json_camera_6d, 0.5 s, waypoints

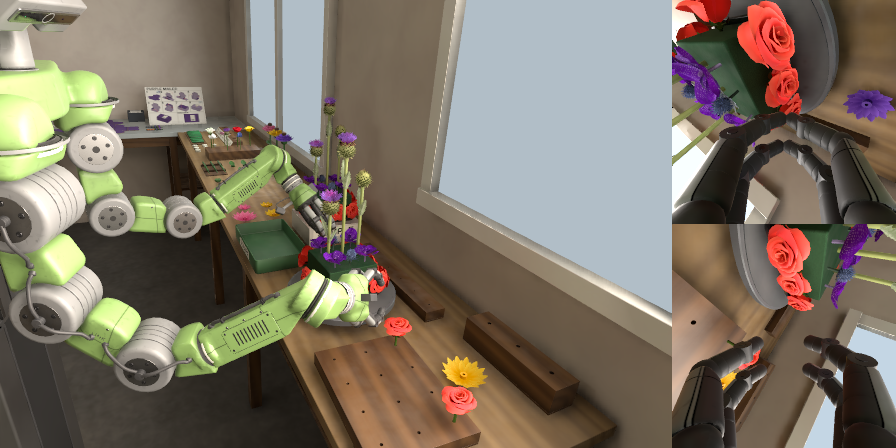R 80 159 939, 46 14 88, -1 -99 16, 44, tips 18 -30 147, 18 30 146, -18 30 147, -18 -29 147. L -27 14 1260, 61 79 0, -21 16 96, 0, tips 18 8 146, 18 -5 146, -18 -7 146, -18 6 146. Base. Camera 1530, 4 -92 -40
{"right": {"position": [0.080, 0.159, 0.939], "rotation": [-0.887, 0.080, 0.454, -0.007, -0.987, 0.161], "gripper": 0.044, "thumb": [0.018, -0.030, 0.147], "index": [0.018, 0.030, 0.146], "middle": [-0.018, 0.030, 0.147], "ring": [-0.018, -0.029, 0.147]}, "left": {"position": [-0.027, 0.014, 1.260], "rotation": [-0.765, 0.587, -0.264, -0.210, 0.160, 0.965], "gripper": 0.000, "thumb": [0.018, 0.008, 0.146], "index": [0.018, -0.005, 0.146], "middle": [-0.018, -0.007, 0.146], "ring": [-0.018, 0.006, 0.146]}, "base": [0.000, 0.000, 0.000]}

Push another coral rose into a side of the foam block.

{"right": {"position": [0.111, 0.230, 0.922], "rotation": [-0.813, -0.254, 0.524, 0.203, -0.967, -0.153], "gripper": 0.044, "thumb": [0.018, -0.030, 0.147], "index": [0.018, 0.030, 0.146], "middle": [-0.018, 0.030, 0.147], "ring": [-0.018, -0.029, 0.147]}, "left": {"position": [-0.028, 0.015, 1.261], "rotation": [-0.765, 0.587, -0.263, -0.210, 0.159, 0.965], "gripper": 0.000, "thumb": [0.018, 0.007, 0.145], "index": [0.018, -0.003, 0.145], "middle": [-0.018, -0.003, 0.145], "ring": [-0.018, 0.003, 0.144]}, "base": [0.000, 0.000, 0.000]}
